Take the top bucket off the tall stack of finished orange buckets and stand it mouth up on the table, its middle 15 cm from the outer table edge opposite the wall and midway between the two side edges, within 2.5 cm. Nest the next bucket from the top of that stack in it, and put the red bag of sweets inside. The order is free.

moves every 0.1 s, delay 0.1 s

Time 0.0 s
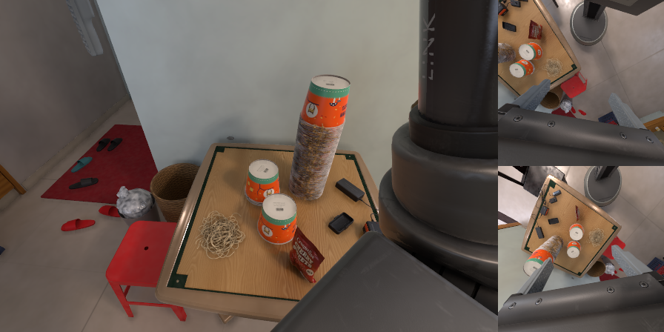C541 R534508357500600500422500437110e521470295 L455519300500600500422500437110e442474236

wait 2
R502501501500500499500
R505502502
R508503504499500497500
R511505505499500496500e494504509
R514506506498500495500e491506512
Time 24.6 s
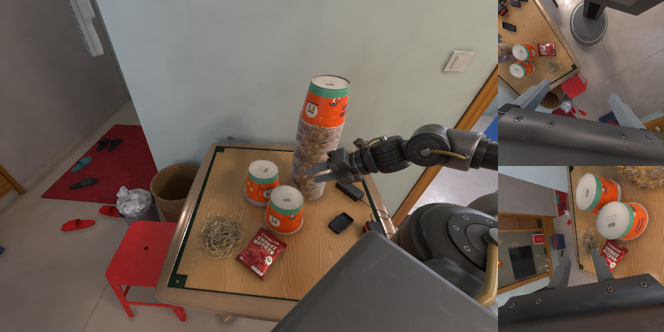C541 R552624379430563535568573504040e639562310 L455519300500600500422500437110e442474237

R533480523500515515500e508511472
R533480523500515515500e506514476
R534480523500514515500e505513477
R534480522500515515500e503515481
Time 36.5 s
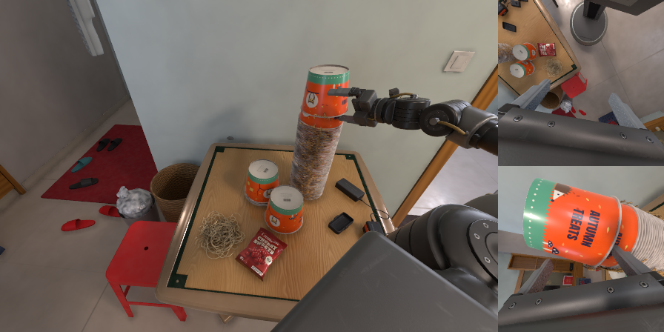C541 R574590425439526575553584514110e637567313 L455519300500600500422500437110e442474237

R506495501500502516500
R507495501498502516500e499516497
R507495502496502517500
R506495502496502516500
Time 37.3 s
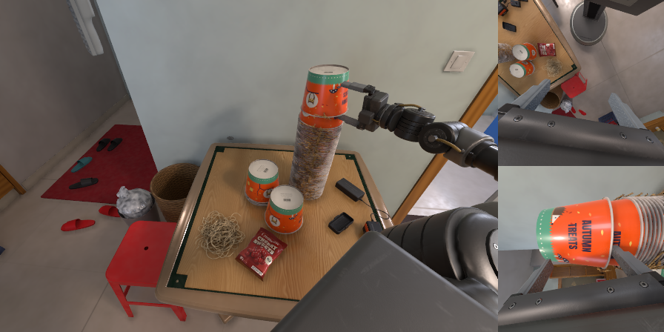C541 R579587426437506578520598509110e637576310 L455519300500600500422500437110e441474236

hold
hold
hold
R504495501499500506500
R509490502497500512500
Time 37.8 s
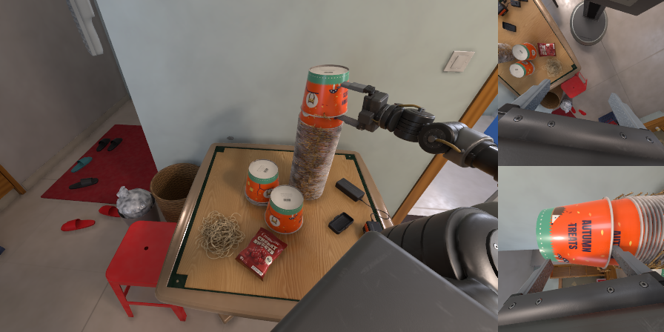C541 R578587426437506578519598508110e637576310 L455519300500600500422500437110e441474237

R512486504496500516500
R512485505495500515500
R507485504497500511500
R503487502
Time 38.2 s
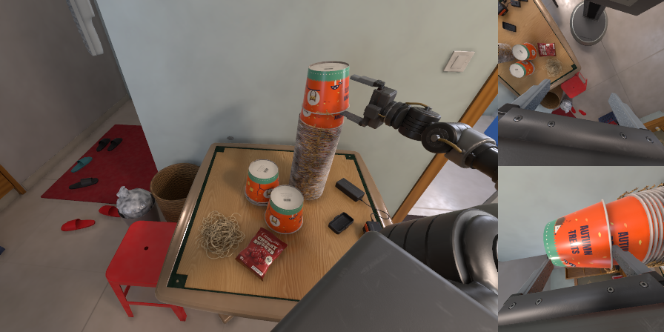C541 R583582428437498578500600503110e636578310 L455519300500600500422500437110e441474236

R499487500501500502500
R499487500502500501500
R499487500
R500489500502500501500
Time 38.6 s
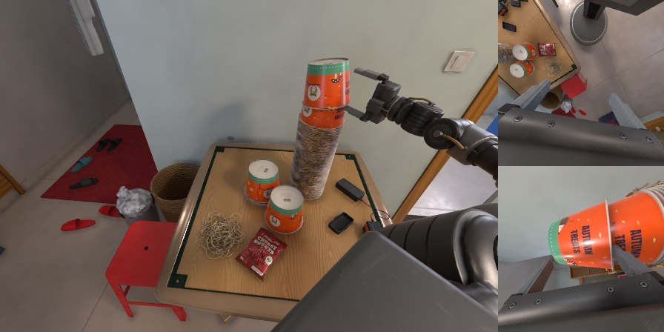C541 R583577428437495578496600504110e636578310 L455519300500600500422500437110e442474237

R500493500
hold
hold
hold
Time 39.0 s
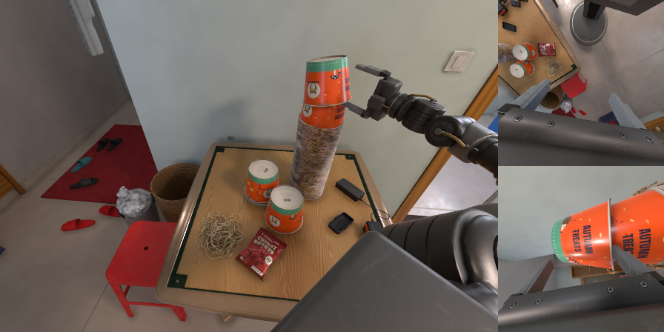C541 R583575428437493577496600505110e636578310 L455519300500600500422500437110e441474236

R499499501
R498499503
R500499501504500503500
R502500497509500507500
R505500494512500510500e494528495
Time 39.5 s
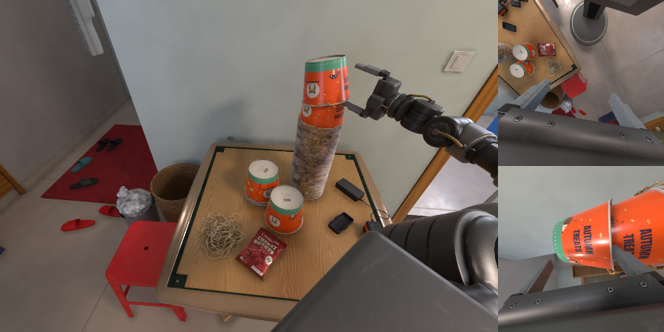C541 R583575429437490577493599508110e636578311 L455519300500600500422500437110e442474237

R505499494513500510500e491532497
R506500494512500510500
R505500494512500510500
R504501494512500510500
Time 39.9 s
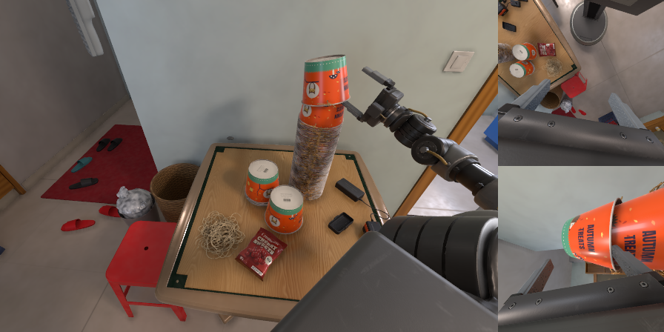C541 R585575426440469574480595524110e633589310 L455519300500600500422500437110e442474237

R504500494513500510500
R504502494512500510500
R504502494512500510500
R504503494512500510500
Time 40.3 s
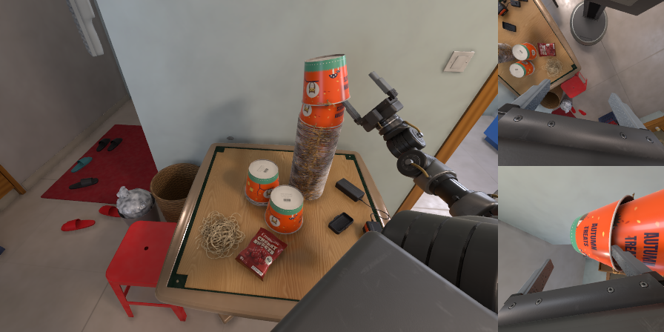C541 R587575425444452568470588537110e627601311 L455519300500600500422500437110e442474237

R504502495512500510500
R504502495512500510500e470533508
R503502496511501508500e471530507
R501501497507500505500
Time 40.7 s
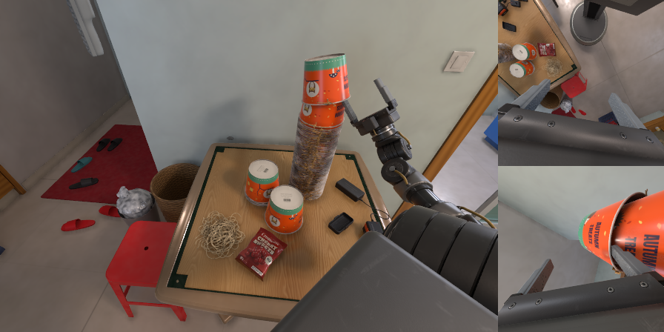C541 R588576422452435559459576550110e617613313 L455519300500600500422500437110e442474237

hold
R500499499
hold
hold
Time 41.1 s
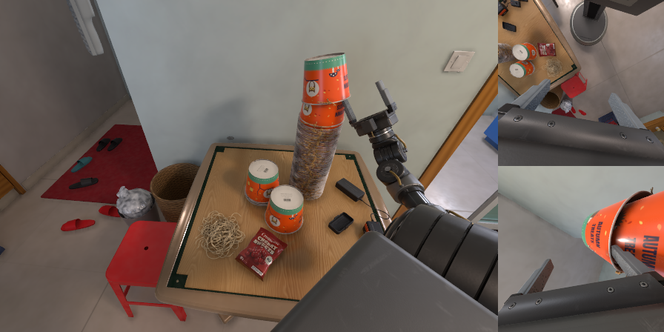C541 R589577422455430555456571555110e613618315 L455519300500600500422500437110e441474237

hold
R500500499
R501499499
R501499498
R501499498
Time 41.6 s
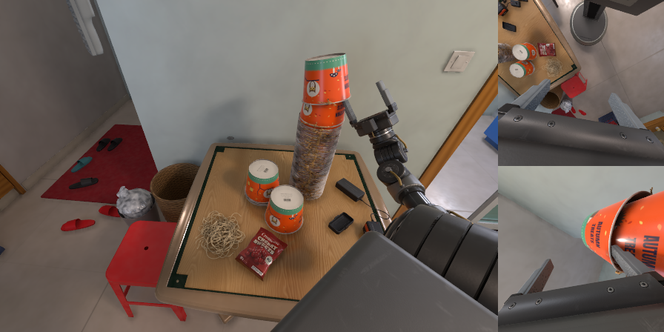C541 R589577421455430555456571555110e613618314 L455519300500600500422500437110e442474236

R501499498
hold
R500499499
hold
hold
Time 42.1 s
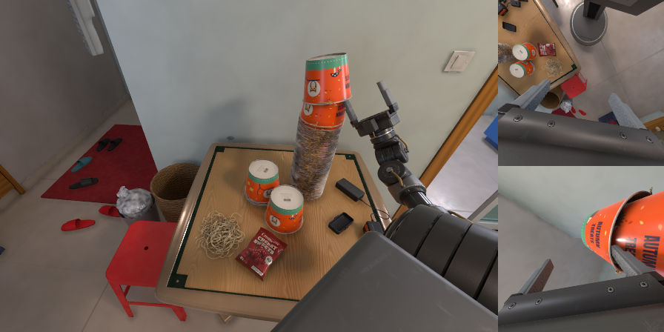C541 R590577421455430555456571555110e613618314 L455519300500600500422500437110e441474236

hold
hold
R499499499
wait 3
R501498498
R501496498
R502495497
R501495497
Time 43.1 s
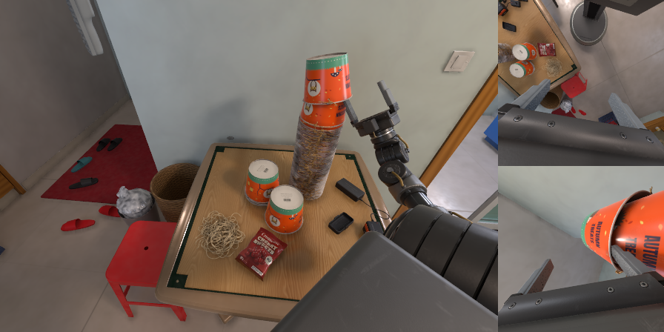C541 R590576421455430555456571555110e614618313 L455519300500600500422500437110e442474236

R501497498
hold
hold
hold
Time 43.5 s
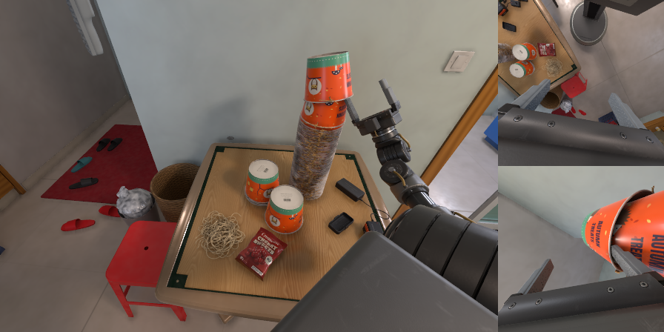C541 R590575420455430555456571555110e614617313 L455519300500600500422500437110e441474237

R500495499500500501500
R500490499501500501500
R500486499
R500485499501500501500
R500485499501500501500
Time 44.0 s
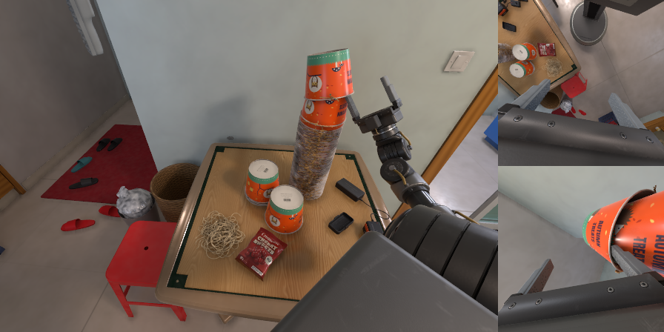C541 R590573420455429555455571555110e614617313 L455519300500600500422500437110e441474236

R500485500
R499485501501500501500
R499486501501500501500
R499491500
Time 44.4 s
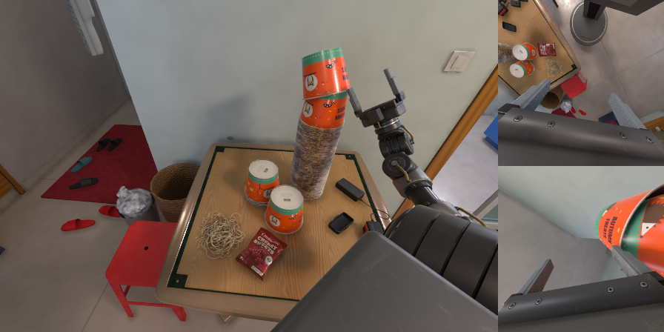C541 R590566420456428554454569556110e615615314 L455519300500600500422500437110e441474237

hold
hold
hold
R506501490499500501460
R510502483497499503460
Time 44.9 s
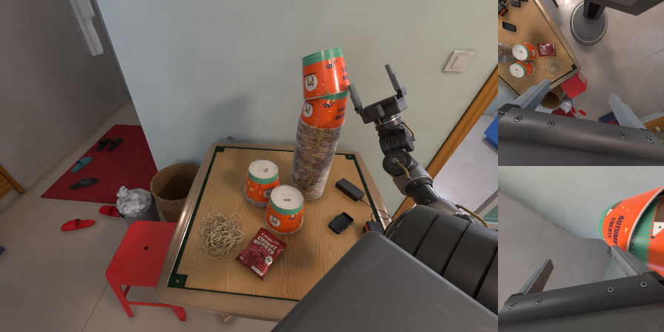C541 R590564420457427553454569556110e615615315 L455519300500600500422500437110e441474237

R507505483492497506460
R498506491488496510500
R490508498485495512460
R486509501484494512460
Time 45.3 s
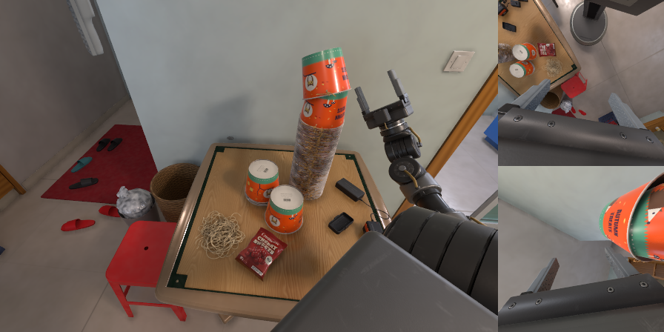C541 R592565415459429557449570550087e618617307 L455519300500600500422500437110e441474237

R485510503484494512460
R485510502484494512460
R486510502484494513461
R486510501484494513500
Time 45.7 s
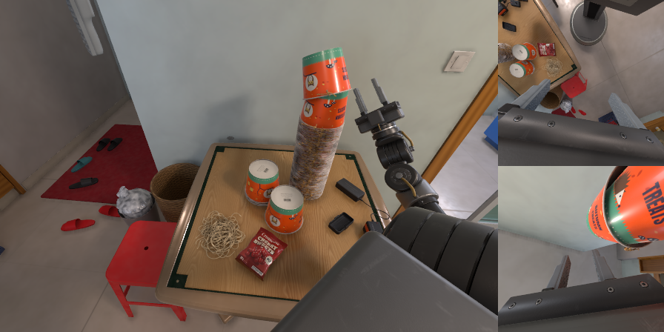C541 R587569416467437570433568529034e617620303 L455519300500600500422500437110e442474236

R485510502484495512500e501501494
R484511502484495512500e507493496
R484511503484494512500e508492498
R485512502484494512500e505496498
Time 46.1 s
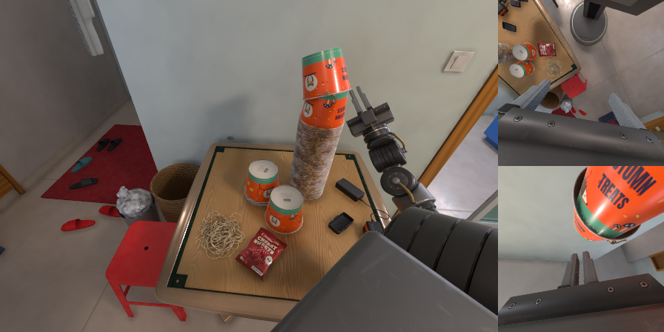C541 R581574417471448580420560510009e617621300 L455519300500600500422500437110e442474237

R485511502484494512500e502499499
R484511501484494512500
R484510501484494512500
R484511501484494512500
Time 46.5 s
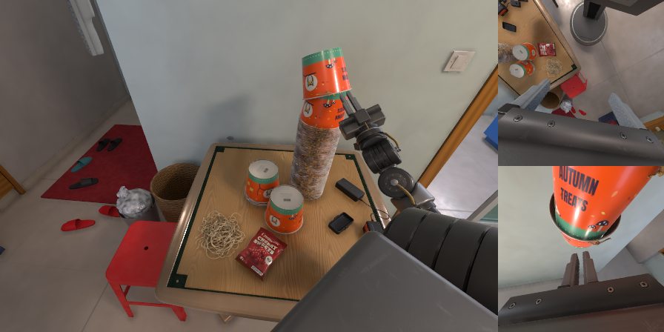C541 R575578418472461588411546492009e618619300 L455519300500600500422500437110e441474237

R484511501484494513500
R484511501484495513500
R484511501484495512500
R483511501484494512500
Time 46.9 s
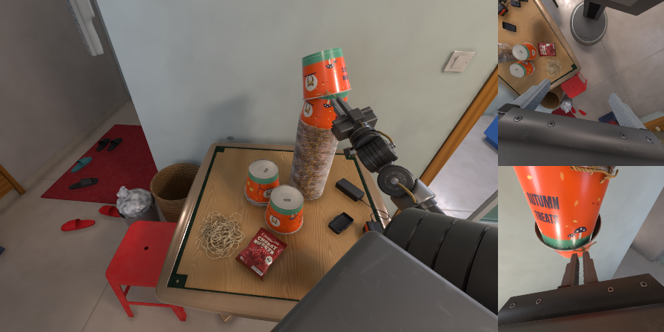C541 R569582418471475592406527477009e620618301 L455519300500600500422500437110e442474237

R483511500484494512500
R483511500484494512500
R483510503484494512500
R483510508485494512500e503485517
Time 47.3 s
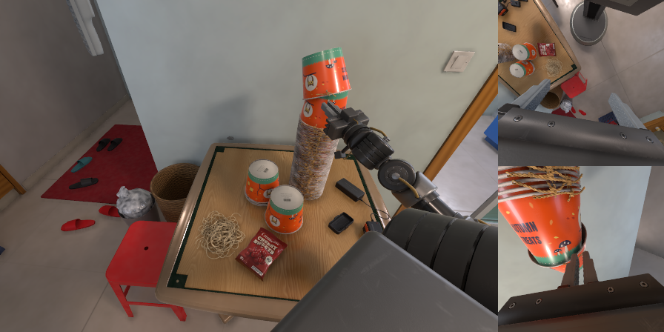C541 R563587418467489594406505467009e622613304 L455519300500600500422500437110e442474237

R483507518489496508500e497489524
R484504525494498504500
R489501520
hold
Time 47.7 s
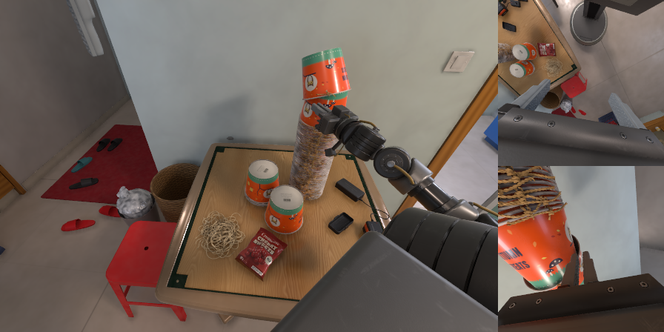C541 R556590424462499592408489462009e621609313 L455519300500600500422500437110e442474237

R499500501
hold
hold
hold
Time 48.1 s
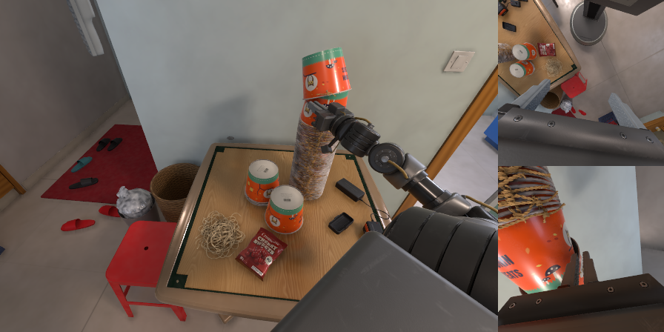C541 R555590427462500592408489462009e621608315 L455519300500600500422500437110e442474237

hold
hold
hold
hold
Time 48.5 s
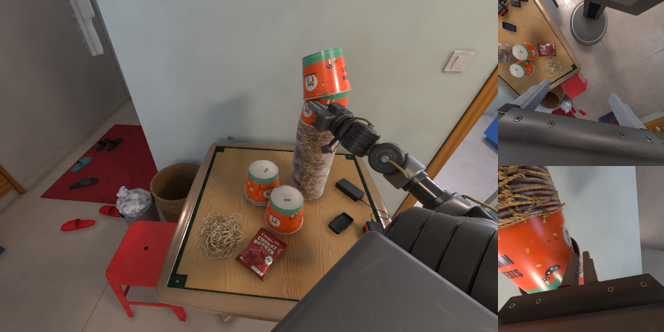C541 R555590427462500592408489462009e621608315 L455519300500600500422500437110e442474236

hold
R499500500
hold
hold
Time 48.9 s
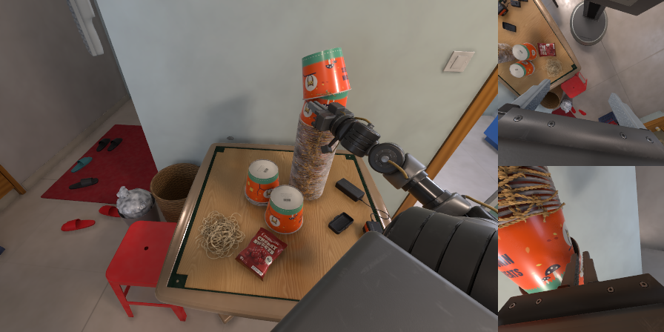C541 R555590427462500592408489462009e620608315 L455519300500600500422500437110e442474237

hold
R517500488503499498500
R535500477506498496500
R547501471508497494500
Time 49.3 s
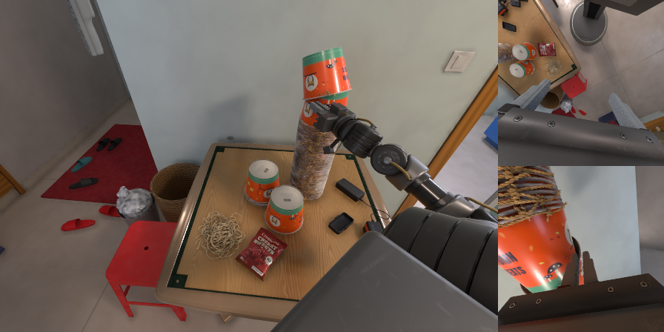C541 R557590426462499592408490462009e621608313 L455519300500600500422500437110e442474236

R547500475509497494500e515500458
R546501490508497494500e510498472
R545503507508497494500e507495488
R544503523507497494500e505490506
